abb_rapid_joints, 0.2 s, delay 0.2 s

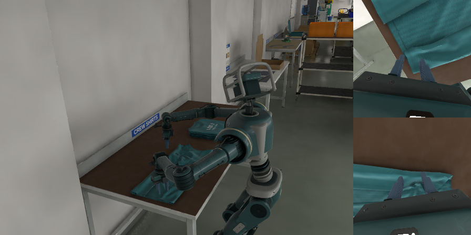R joints 83 15 -85 54 -103 88 20, 611 -126 899, 7 -7 -100, 34 -94 9, 46. L joints 73 69 -86 113 -99 77 8, 408 308 862, 4 -7 -100, -58 -81 3, 39. Torso joints 379. Base. Camera -320 1488 1829, 43 -82 -37, -89 -45 -5
T_ROB_R: MoveAbsJ [82.6,14.5,-84.8,54.3,-103.4,87.9,19.8], vmax, fine, tool0;
T_ROB_R: g_MoveTo 46.0;
T_ROB_L: MoveAbsJ [72.9,69.3,-85.8,112.6,-98.9,77.4,8.1], vmax, fine, tool0;
T_ROB_L: g_MoveTo 39.0;
Set_torso [379.1];
Set_base [0.0,0.0,0.0];

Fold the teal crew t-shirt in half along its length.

T_ROB_R: MoveAbsJ [82.6,12.2,-84.4,50.1,-104.3,88.4,34.6], vmax, fine, tool0;
T_ROB_L: MoveAbsJ [71.9,72.1,-84.7,115.7,-99.1,76.4,21.4], vmax, fine, tool0;
T_ROB_L: g_MoveTo 42.0;
Set_base [-0.1,0.0,0.0];
